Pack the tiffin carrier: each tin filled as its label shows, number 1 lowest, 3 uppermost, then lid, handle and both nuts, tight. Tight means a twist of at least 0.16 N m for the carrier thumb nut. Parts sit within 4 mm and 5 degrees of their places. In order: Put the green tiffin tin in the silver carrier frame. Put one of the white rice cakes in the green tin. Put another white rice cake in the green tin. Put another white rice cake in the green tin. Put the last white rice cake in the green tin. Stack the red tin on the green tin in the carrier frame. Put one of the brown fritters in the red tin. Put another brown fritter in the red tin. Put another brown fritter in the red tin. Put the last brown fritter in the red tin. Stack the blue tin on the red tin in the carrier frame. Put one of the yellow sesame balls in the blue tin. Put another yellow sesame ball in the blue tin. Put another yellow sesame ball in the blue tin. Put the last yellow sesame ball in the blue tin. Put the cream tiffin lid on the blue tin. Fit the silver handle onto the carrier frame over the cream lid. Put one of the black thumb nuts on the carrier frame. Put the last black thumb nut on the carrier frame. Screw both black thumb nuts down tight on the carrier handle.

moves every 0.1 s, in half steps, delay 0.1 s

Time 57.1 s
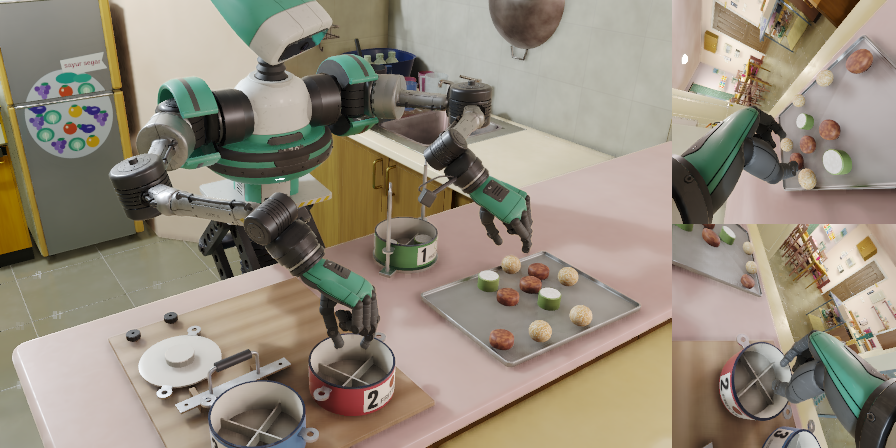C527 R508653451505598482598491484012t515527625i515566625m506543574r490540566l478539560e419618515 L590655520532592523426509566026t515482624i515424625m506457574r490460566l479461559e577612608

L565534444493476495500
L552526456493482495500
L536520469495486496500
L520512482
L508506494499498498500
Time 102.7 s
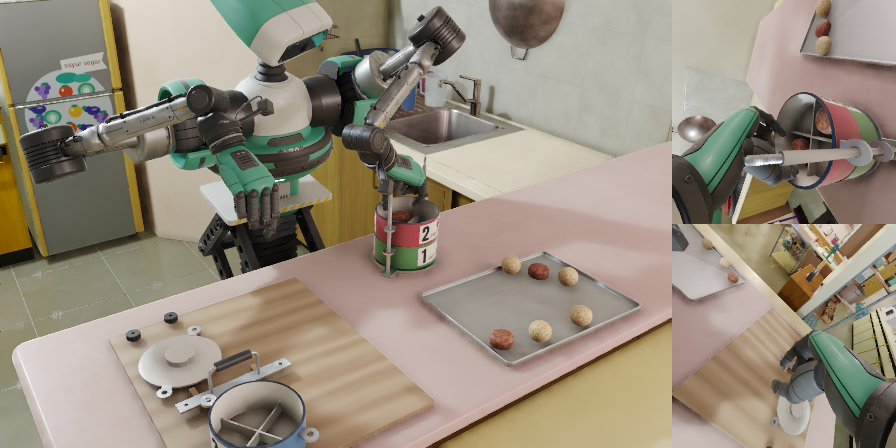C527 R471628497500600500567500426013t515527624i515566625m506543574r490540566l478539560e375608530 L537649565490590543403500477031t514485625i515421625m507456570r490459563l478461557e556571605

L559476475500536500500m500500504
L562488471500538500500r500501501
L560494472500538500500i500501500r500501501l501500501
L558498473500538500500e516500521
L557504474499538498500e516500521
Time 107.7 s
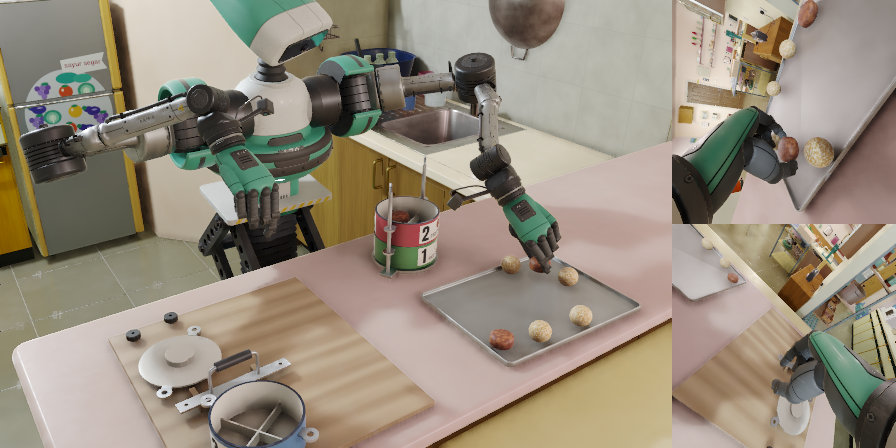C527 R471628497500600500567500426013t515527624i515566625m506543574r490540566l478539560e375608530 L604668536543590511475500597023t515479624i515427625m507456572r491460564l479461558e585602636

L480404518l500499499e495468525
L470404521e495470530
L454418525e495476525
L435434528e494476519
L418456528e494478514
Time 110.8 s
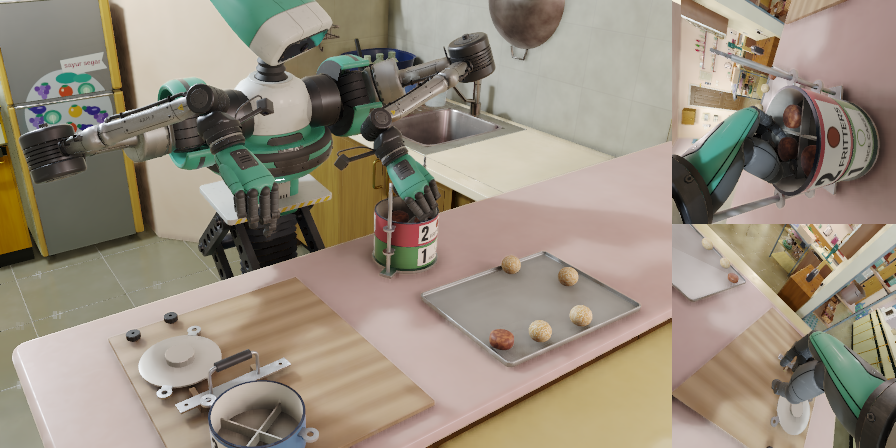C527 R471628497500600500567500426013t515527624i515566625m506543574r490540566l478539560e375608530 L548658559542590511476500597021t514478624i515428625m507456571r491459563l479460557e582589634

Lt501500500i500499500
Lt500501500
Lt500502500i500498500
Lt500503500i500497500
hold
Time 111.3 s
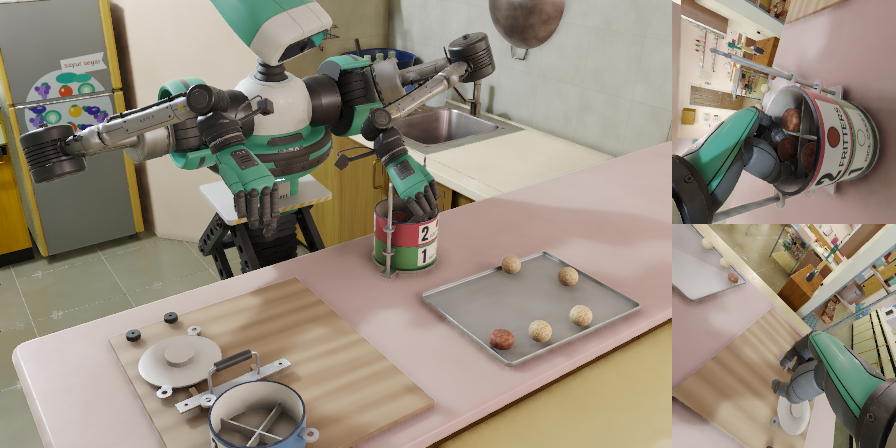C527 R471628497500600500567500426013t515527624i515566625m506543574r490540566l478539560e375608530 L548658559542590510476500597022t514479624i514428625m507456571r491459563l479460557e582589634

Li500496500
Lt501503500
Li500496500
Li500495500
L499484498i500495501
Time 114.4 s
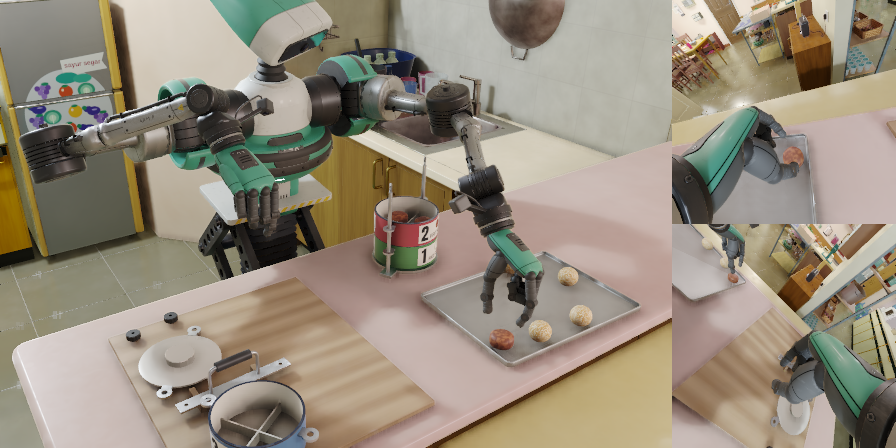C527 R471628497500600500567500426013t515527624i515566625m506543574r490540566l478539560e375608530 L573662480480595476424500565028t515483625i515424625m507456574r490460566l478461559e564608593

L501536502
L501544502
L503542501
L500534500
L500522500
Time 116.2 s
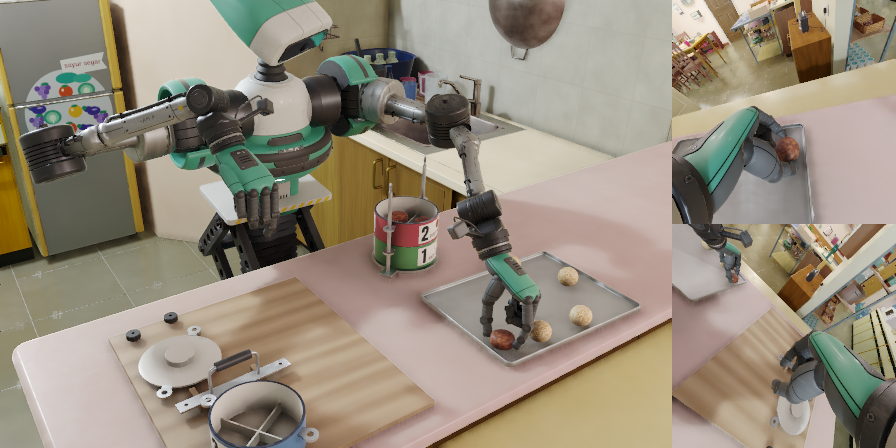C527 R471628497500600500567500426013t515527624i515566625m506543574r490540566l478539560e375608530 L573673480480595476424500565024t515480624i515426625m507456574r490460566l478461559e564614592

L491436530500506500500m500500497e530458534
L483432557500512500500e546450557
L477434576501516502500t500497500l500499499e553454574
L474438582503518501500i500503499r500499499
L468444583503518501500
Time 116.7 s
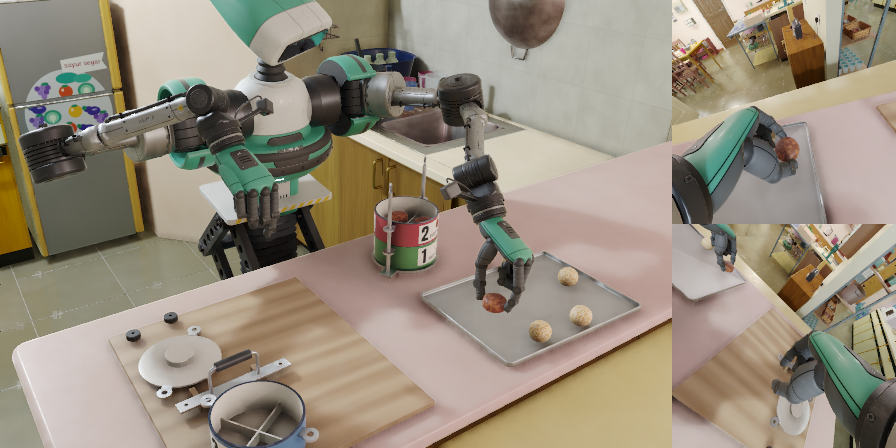C527 R471628497500600500567500426013t515527624i515566625m506543574r490540566l478539560e375608530 L569657493478595478431501572022t515479624i515426626m507456570r490460563l479460557e576602608

L461450584501518502500
L456458587501518502500e531482579
L451464590501518502500e522482575
L448468589503518501500
L445478588503518501500
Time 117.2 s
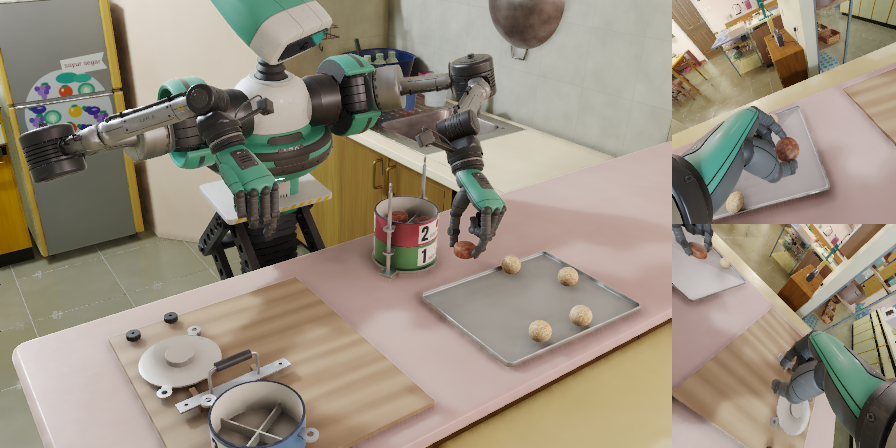C527 R471627497500600500567500426013t515527624i515566625m506543574r490540566l478539560e375608530 L559645513475595481442501581022t515478624i515427625m507456570r490459562l479460556e582598625

L443482588501518502500
L441490589503518501500
L438494588503520501500e505502561
L436500584503520501500e503502557
L438504579501516502500e502510551
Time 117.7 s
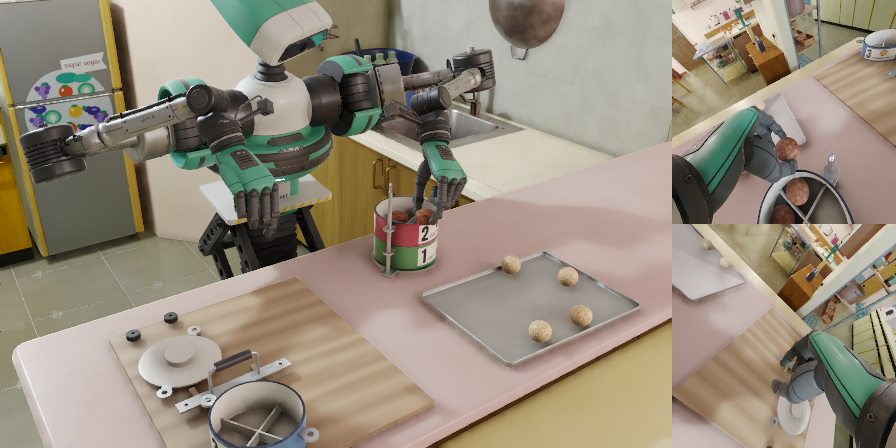C527 R471628497500600500567500426013t515527624i515566625m506543574r490540566l478539560e375608530 L544641537473595486455501590022t515478624i515427625m507456570r490459562l479460557e586599643

L445506571501514502500e501512545
L457506555503512501500e501510531
L471504538503510501500e500506521
L484504520e499502512
L493502508500502500500
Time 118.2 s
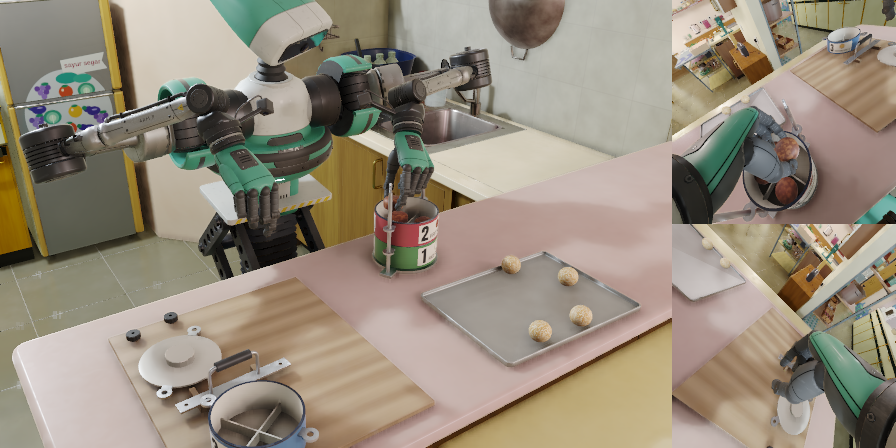C527 R471628497500600500567500426013t515527624i515566625m506543574r490540566l478539560e375608530 L531642554471595490466500594022t515478624i515427625m507456570r490459562l479460557e586601653

hold
hold
hold
hold
L497522499
L496544500
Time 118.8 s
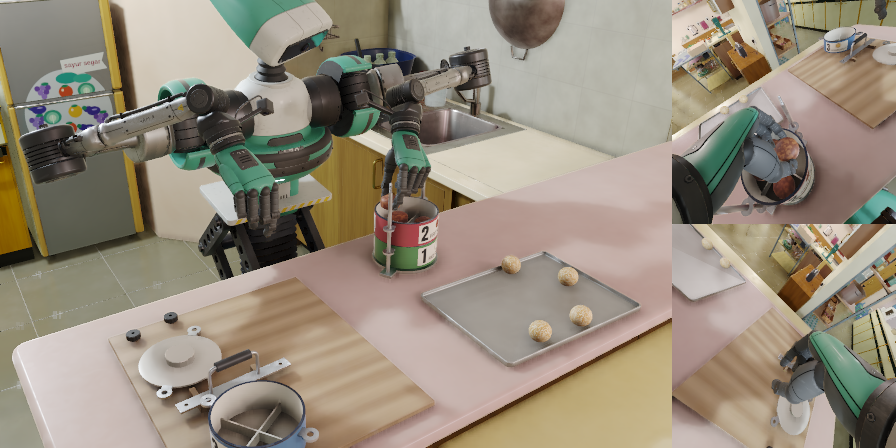C527 R471628497500600500567500426013t515527624i515566625m506543574r490540566l478539560e375608530 L530643555471595490467500594021t515478624i515427625m507456570r490459562l479460556e586602654

L496552500
L498548501
L498540501
L500528500
L500514500
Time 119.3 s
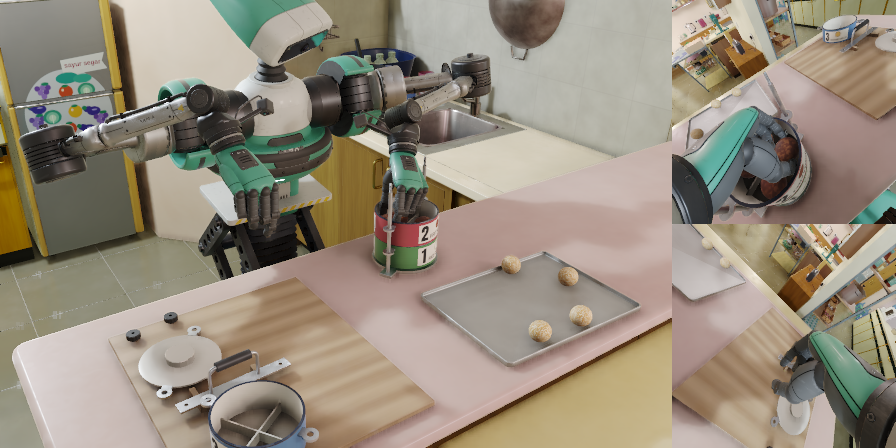C527 R471628497500600500567500426013t515527624i515566625m506543574r490540566l478539560e375608530 L529655555471595490467500594021t515478624i515427625m507456570r490459562l479460556e586605653

L500504500
hold
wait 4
L502498499
hold
hold
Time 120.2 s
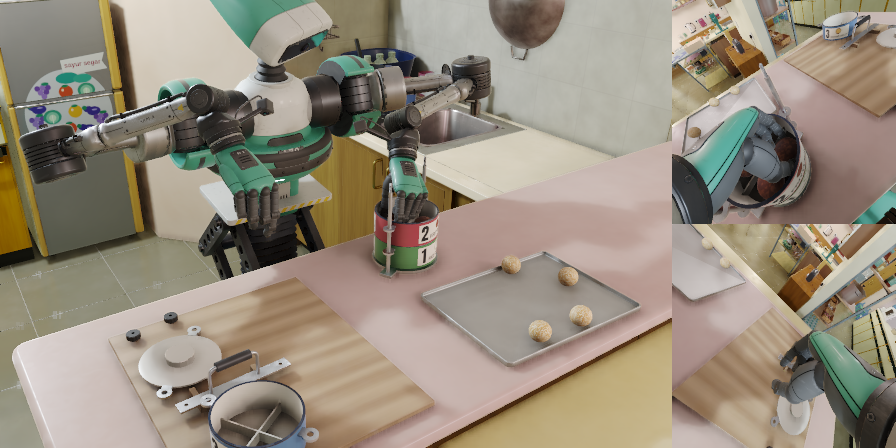C527 R471628497500600500567500426013t515527624i515566625m506543574r490540566l478539560e375608530 L530657555471595490467500594021t515478624i515427625m507456570r490459562l479460557e587606652

hold
Lt500499500i501501500
Lt500501500i500499500
hold
Lt500502500i499498500
Lt500502500i500497500
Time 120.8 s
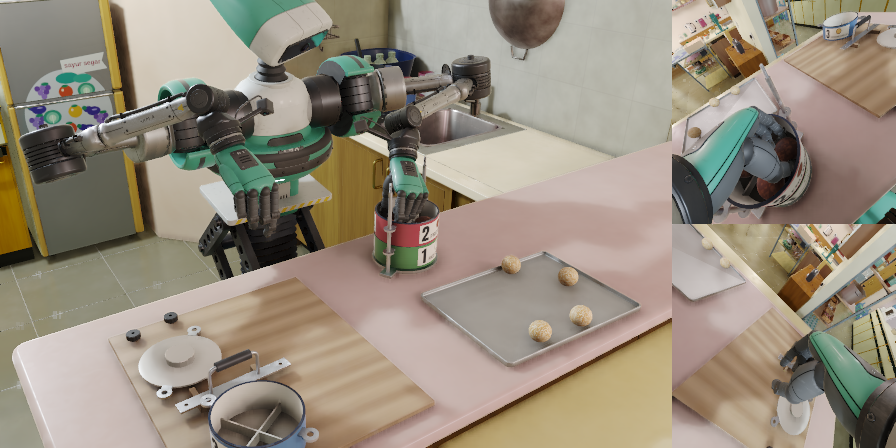C527 R471628497500600500567500426013t515527624i515566625m506543574r490540566l478539560e375608530 L530657555471595490467500594023t515479624i515427625m507456570r490459562l479460556e587606652

hold
hold
hold
L500482500i499497500
L500452500
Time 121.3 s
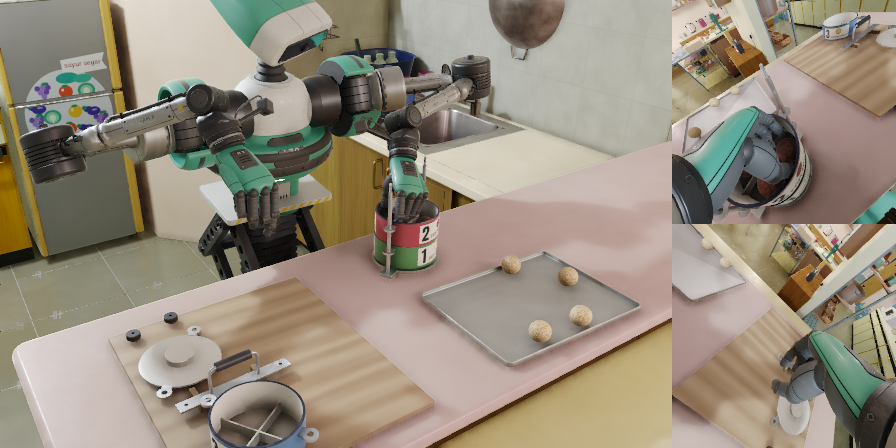C527 R471628497500600500567500426013t515527624i515566625m506543574r490540566l478539560e375608530 L530657555471595490467500594025t515481624i515426625m507456570r490459562l479460556e587606652

L513432502501500497500t500502500i499499500m500500501r500500501l500500501e496476514
L536426503503500494500i500501500m500500502r500500502e493476517
L560430506506498490500m500500503l500501502e495482528
L577440508506498486500r500500502l500501502
L589448509507498483500
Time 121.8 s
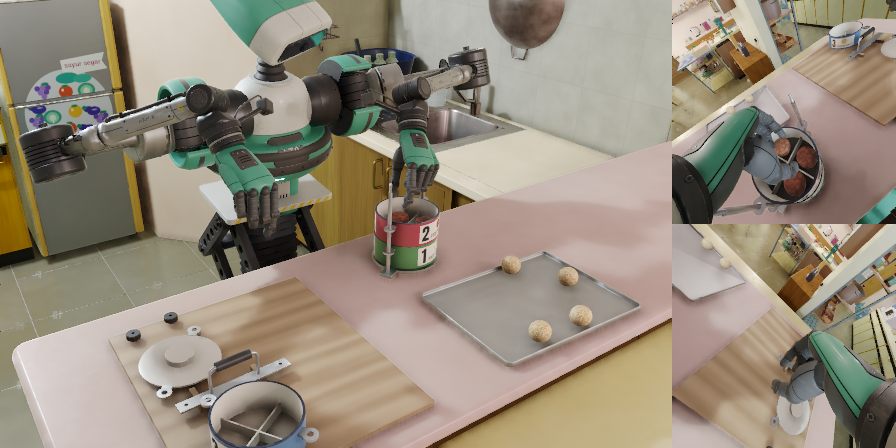C527 R471628497500600500567500426013t515527624i515566625m506543574r490540566l478539560e375608530 L537640556475596491467500594027t515482624i514424625m507456572r490459564l478460558e585601656

L594450506507498483500m499500501r500501501
L594458511507498483500
L595468520507496483500
L590476524508496485500r500500501
L580482523506498486500
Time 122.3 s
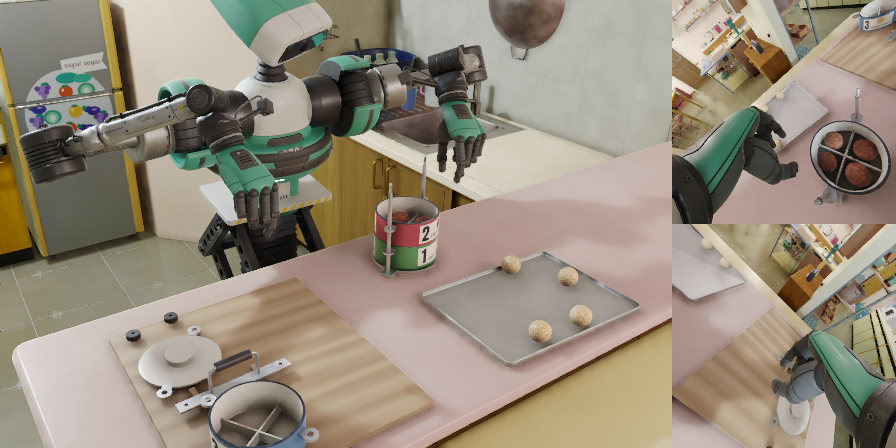C527 R471628497500600500567500426013t515527624i515566625m506543574r490540566l478539560e375608530 L563629559491599496464500593027t515483624i515424625m506456574r490460566l478461559e584602663

L562488519503498489500
L542492514502498492500
L523494508
L508496502501500497500
hold
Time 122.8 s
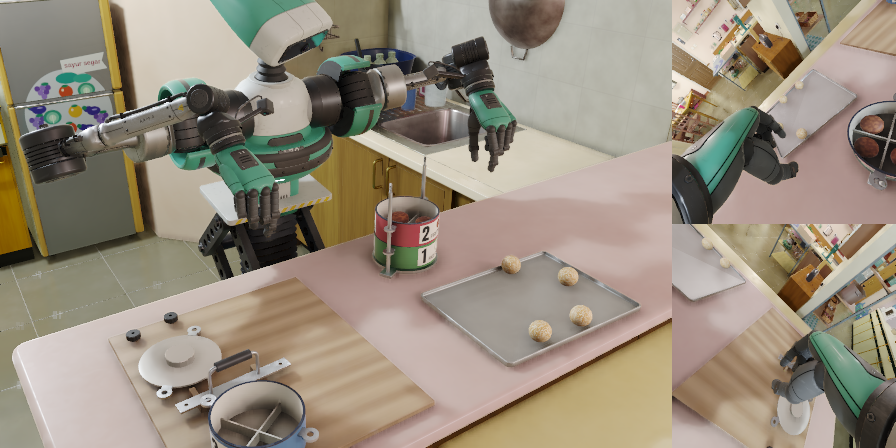C527 R471628497500600500567500426013t515527624i515566625m506543574r490540566l478539560e375608530 L578625563499600500463500593027t515483624i515424625m506456574r490460566l478461559e584604666

L500500500
hold
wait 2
R500506500e504514495 L499506498e504510498
R502522499503500501500e513548486 L501522497e510540485
R504538498e518578479 L501538497503500501500e514574479
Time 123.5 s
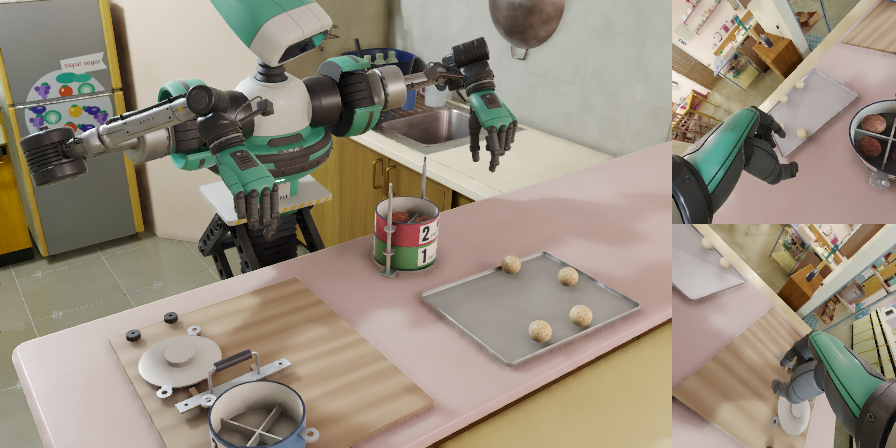C527 R471629497500600500567500426013t515527624i515566625m506543574r490540566l478539560e376609530 L578626563500600500463500593027t515483624i515424625m506456574r490460566l478461559e584604666

R503542496e521588480 L502542499e515586476
R499528498e520578482 L502528499500500500500e511576478
R497508504497500499500e518556488 L499508503497500499500e507552483
Re512530493 L496498505e503528489
hold
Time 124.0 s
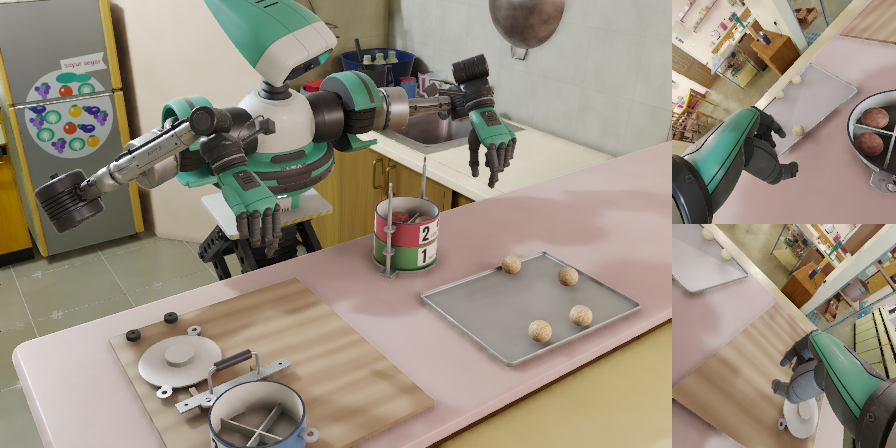C527 R471636497500600500567500426013t515527624i515566625m506543574r490540566l478539560e381629525 L579634563500600500463500593027t515483624i515424625m506456574r490460566l478461559e587623661

hold
hold
R503506471498508501500t500498500i500502500
R504512444497516504500t500497500i500503500
R506518422497522504500
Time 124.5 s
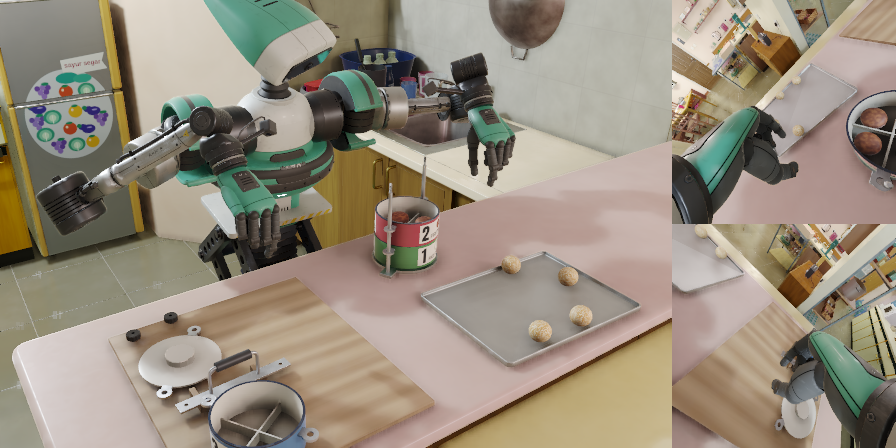C527 R471637493499600499564500423014t515527624i515567625m506543574r490540566l478539560e382630525 L578634563500600500463500593027t515483624i515424625m506456574r490460566l478461559e587624660

R506520410496526505500
R508522405494528506500
R507522403492528506500
R506522401491528505500
R506522401491528505500
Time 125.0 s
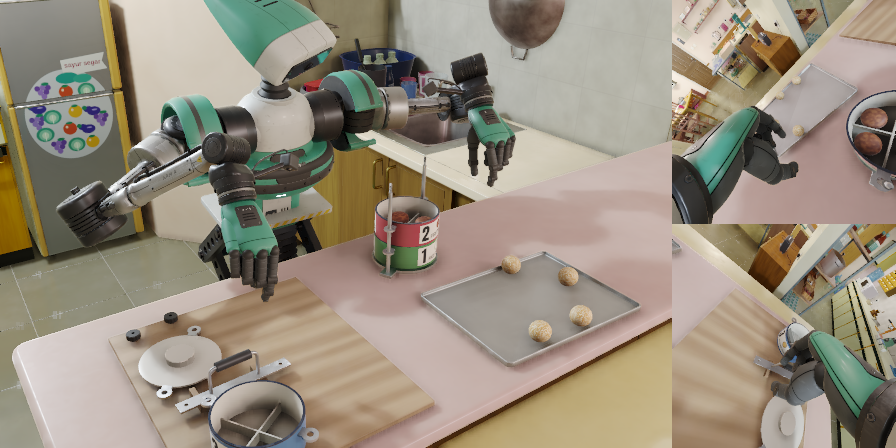C527 R472642469494600496543499410017t515524624i515569625m506543574r490540566l478539560e392633519 L578634563500600500463500593027t515483624i515424625m506456574r490460566l478461559e587624660

R509522402492528506500
R509520402492528506500
R509522402491528505500
R507522403491528505500
R505520409491528505500e569482488
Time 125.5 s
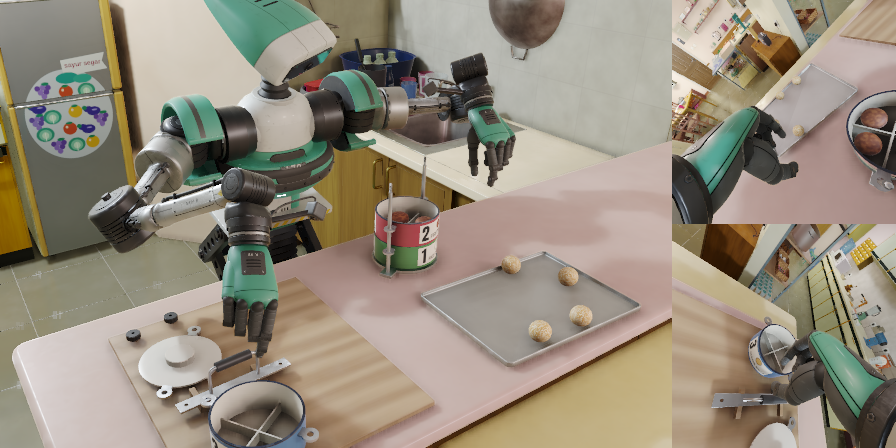C527 R474648442488599494519496402017t515524624i515569625m506543574r490540566l478539560e408633514 L578634563500600500463500593027t515483624i515424625m506456574r490460566l478461559e587624660

R505516416491524505500
R503512435493518504500
R502508453495514503500
R501504472
R501500486497504499500
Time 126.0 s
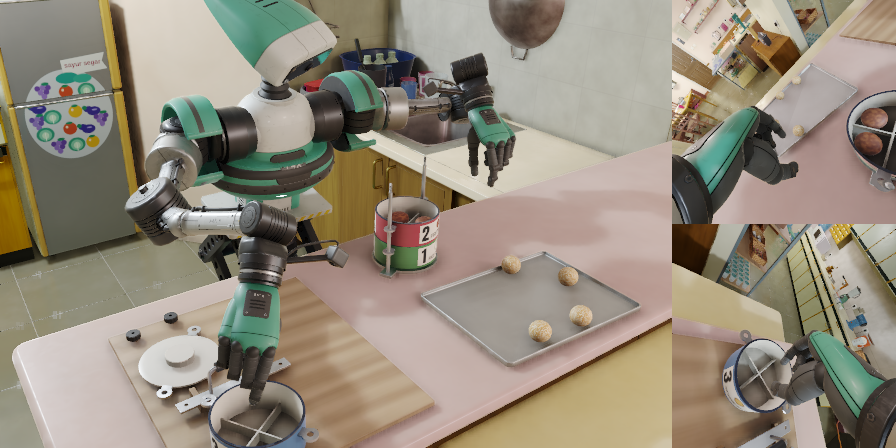C527 R475652424483598493501493400017t515524624i515569625m506543574r490540566l478539560e425629513 L578634563500600500463500593027t515483624i515424625m506456574r490460566l478461559e587624660

R501500493
hold
R500500500498500501500
hold
hold
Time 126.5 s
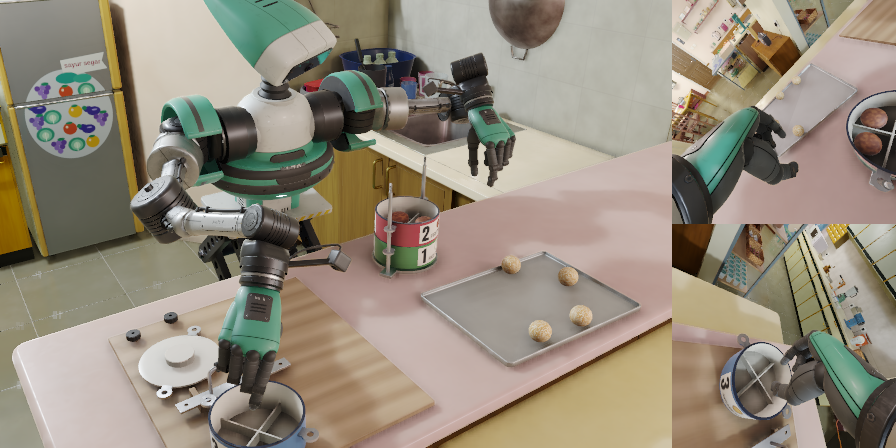C527 R475652423483598492500492400017t515524624i515569625m506543574r490540566l478539560e428628513 L578634563500600500463500593027t515483624i515424625m506456574r490460566l478461559e587624660

hold
R497520499
R497540499
R497550499
R499548498
R500546500
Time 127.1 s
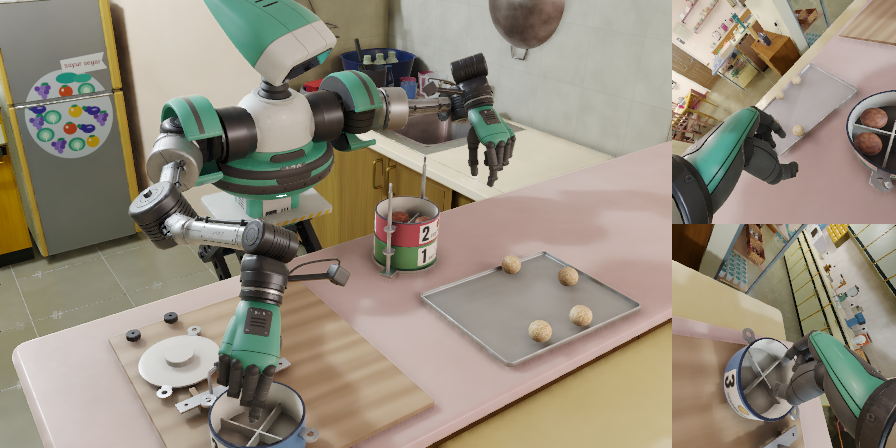C527 R475659423483598492500492400017t515524624i515569625m506543574r490540566l478539560e427632513 L578634563500600500463500593027t515483624i515424625m506456574r490460566l478461559e587624660

R499542503
R500534500
R500526500
R500514500
hold
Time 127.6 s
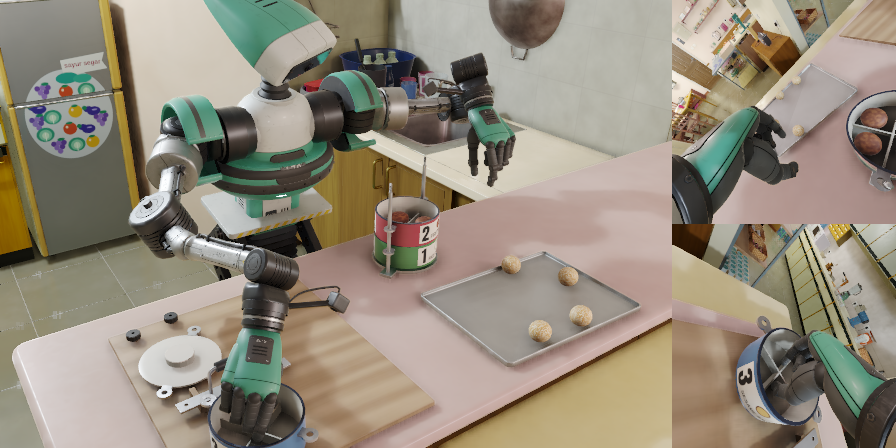C527 R475670423483598492500492400017t515524624i515569625m506543574r490540566l478539560e426637514 L578634563500600500463500593027t515483624i515424625m506456574r490460566l478461559e587624660

hold
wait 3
Ri503494500
Ri504488497
Rt501509500i504488497
Rt501511500i503488496
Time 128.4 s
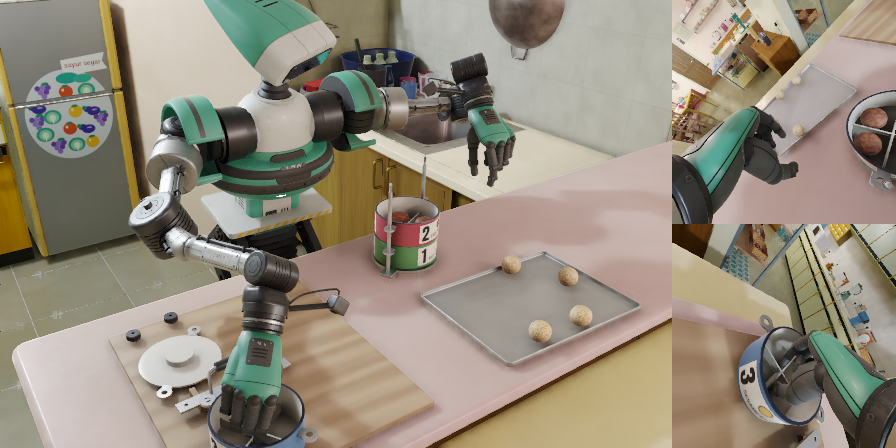C527 R475670423483598492500492400014t515525624i518564625m506543574r490540566l478539560e426637514 L578634563500600500463500593027t515483624i515424625m506456574r490460566l478461559e587624660

Ri502489495
Ri501489495
Rt501504500i500489495
Ri499489494
hold
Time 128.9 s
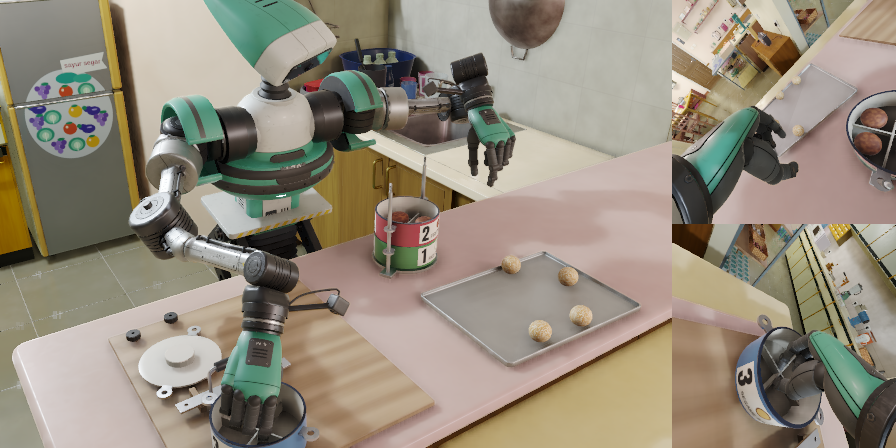C527 R475670423483598492500492400001t515532625i522553621m506543574r490540566l478539560e426636514 L578634563500600500463500593027t515483624i515424625m506456574r490460566l478461559e587624660

hold
R500474500t502506499i499492496
R500450500
R500446500
R501460502
